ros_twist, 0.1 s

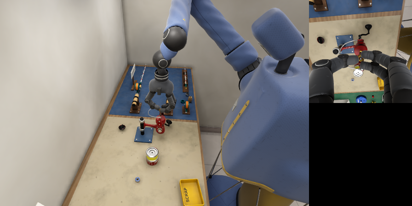R 495 30 190, 0 0 -100, -100 -5 0, 3, tips 0 -16 159, 15 10 160, -15 10 160. Camera 327 718 781, 22 -76 -61, -96 -28 0

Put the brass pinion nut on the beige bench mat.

twist: {linear: {x: 0.006, y: 0.001, z: 0.087}, angular: {x: 0.04, y: -0.01, z: 0.01}}
gripper: {position: 0.000}
thumb: {thumb_x: 0.000, thumb_y: 0.000, thumb_z: 0.000}
index: {index_x: 0.000, index_y: 0.000, index_z: 0.000}
middle: {middle_x: 0.000, middle_y: 0.000, middle_z: 0.000}
